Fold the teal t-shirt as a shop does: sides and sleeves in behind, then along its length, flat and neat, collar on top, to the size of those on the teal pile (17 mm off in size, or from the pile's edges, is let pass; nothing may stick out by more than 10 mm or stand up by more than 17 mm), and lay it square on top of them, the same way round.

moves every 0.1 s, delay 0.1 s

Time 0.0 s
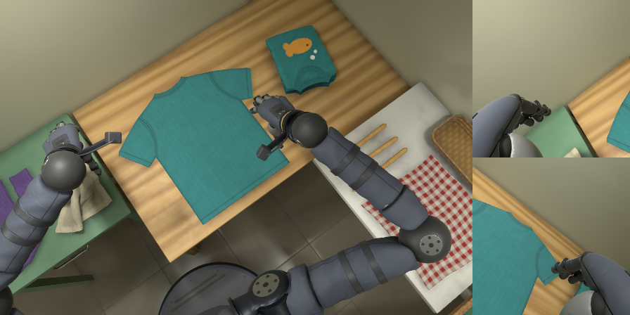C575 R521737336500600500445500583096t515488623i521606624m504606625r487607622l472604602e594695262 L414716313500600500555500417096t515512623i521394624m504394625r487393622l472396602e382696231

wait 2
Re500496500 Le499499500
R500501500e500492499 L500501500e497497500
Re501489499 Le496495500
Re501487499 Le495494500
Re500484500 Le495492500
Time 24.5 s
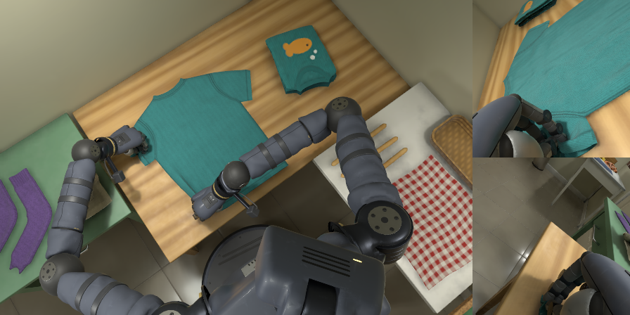C575 R482794287498600499419498441000t511549620i517558626m503558626r488551622l472553609e569732341 L425794336502600502428502431000t517446618i529447625m503446625r488450622l473448610e402731244

hold
Li491516493
Ri503478490 Lm502510495r500501500
hold
Lt503481488
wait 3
L500500500
L500499500
R500499501499500501500 L500497500
R501498501 L500494500499500501500
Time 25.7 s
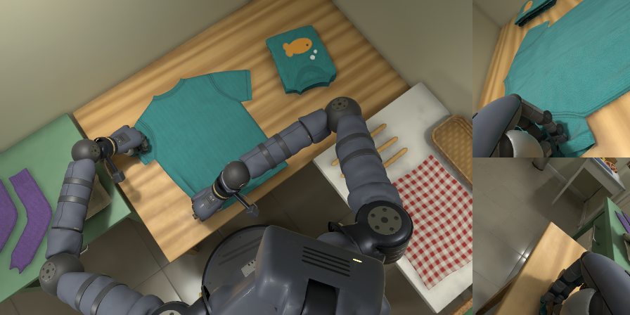C575 R482794287498600499419498441000t511549620i517558625m503558626r488551622l472553609e569732341 L425794336501600501428502431000t517445618i529447625m504446625r488451622l473449610e402731244

R501497500499500501500m502487494 L501491501499501501500
R501496500499500502500 L502488502499501501500
R501495501499500502500 L503487503499501501500
R502495502498500502500t508524486 L505486503499502501500e498490506
R503494502498500503500 L507484505499502502500
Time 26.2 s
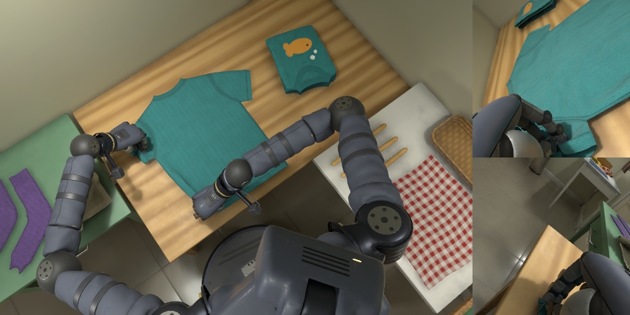C575 R482792287495600497419494441000t511549620i517558625m504559626r488551622l472553609e571731342 L426788337500600500427499432000t517445618i529447625m504446625r488451622l473449610e402729245

R504494502498500503500 L508484506498502502500
R504494503498500503500 L510484507498502502500
R504494503498500503500 L511485508498501502500
R505495504498500503500 L512487509498501501500
R505495504498500503500 L513488510498502501500
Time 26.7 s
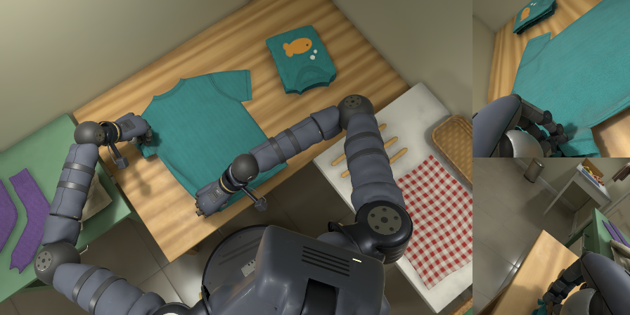C575 R484789288490599493420487442000t511549620i517558625m504559626r488551622l472553609e577730342 L430780340496600496425495434000t517445618i529447625m504446625r488451622l473449610e402724250

R506495504497500502500 L515489511499502502500
R506496504498500502500 L514490510499502502500
R504498503499500502500 L509494506
hold
L500500500
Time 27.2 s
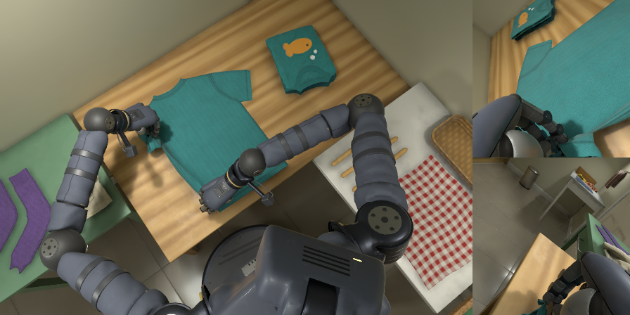C575 R487787290485598490420482442000t511549620i517558625m504558626r488551622l472553609e583729342 L437775345494600495423492437000t517445618i529447625m504446625r488451622l473449610e405722257

hold
hold
hold
R503499502499500501500 L507497505499500501500
R506498503498500502500 L514494510499501502500
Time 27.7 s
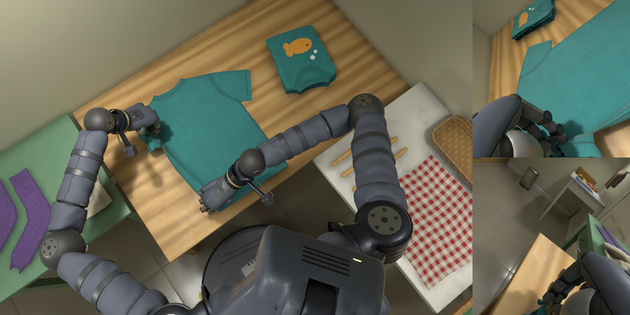C575 R487787290485598489421482442000t511549620i517558625m504558626r488551622l472553609e583729342 L437775345493600494423491437000t517445618i529447625m504446625r488451622l473449610e406722258

R507497505498500503500 L518494513499502502500
R508498505498500503500 L518497513498502502500
R507499505498500503500 L518498513498502502500
R507499505498500503500 L518499512499502502500e512494518
R507500505498500503500 L517501512499502502500
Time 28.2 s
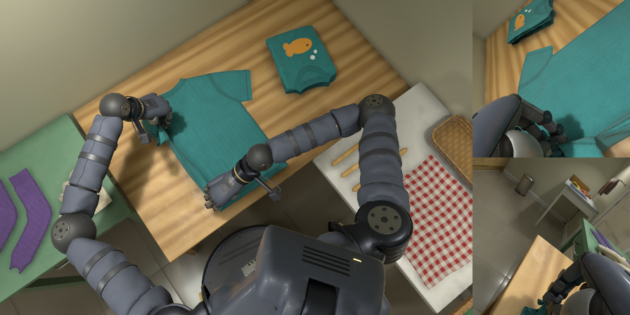C575 R490786293480597486422476443000t511549620i517558625m504558626r488551622l472553609e589728342 L446773352490599492421487440000t517445618i529447625m504446625r488451622l473449610e411720266

R507501504498500503500 L517503512499502502500
R506502505498500502500i502478491 L517505512498501502500
R506502505497500502500r500499500 L516506512498501502500
R506502504497500503500 L514508511499502501500
R505503504498500503500l501499500 L513510510499502501500
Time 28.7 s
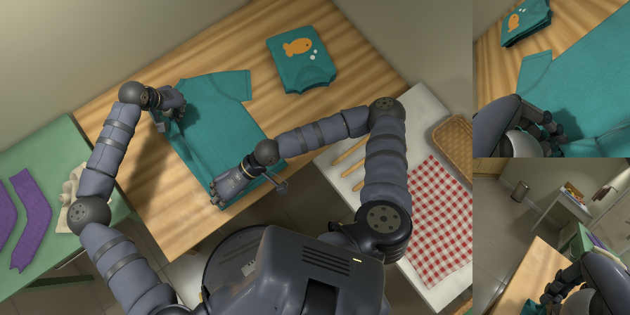C575 R493786295476595482423470444000t512550620i521553625m505558626r488551622l472553609e595729340 L454776358486598489420482442000t517445618i529447625m504446625r488451622l473449610e419719275

R505504504498500503500t507524486 L513511508499502502500
R505504503498500503500 L512512508499502502500
R504505502498500503500 L510513507498502502500
R504505502498500503500 L509514506498502502500
R503505502498500502500 L507514505499501502500
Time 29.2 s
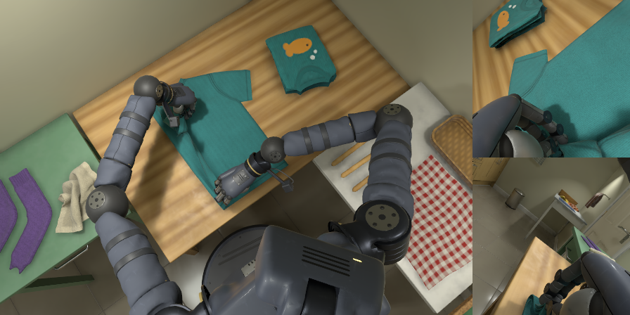C575 R495789297470593478425463445000t512550620i522553625m505558626r488550622l473552609e601732337 L460782362483598487419478446000t517444618i529447625m504446625r488451622l473449610e428721282

R502505502498500502500 L505513504499501502500
R501505501499500502500 L503512503
R501504500499500502500 L503511502499501501500
R501504500 L502509501
R501503500499500501500e501501499 L501507500500501501500
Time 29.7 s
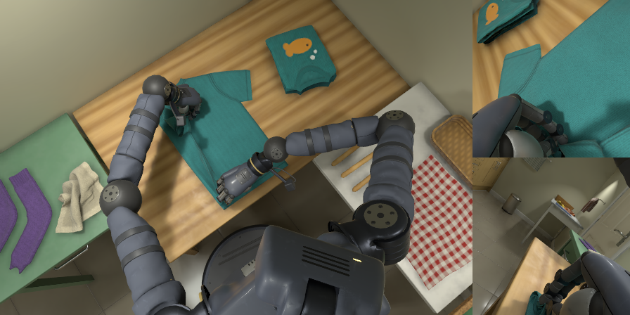C575 R496791297467591476426459446000t512550620i522553625m505558626r488550622l473552609e603736334 L463789364480597485418475448000t517444618i529447625m504446625r488451622l473449610e435724285

R500502500 L500505500500501501500
hold
L500501500
R500500500
hold
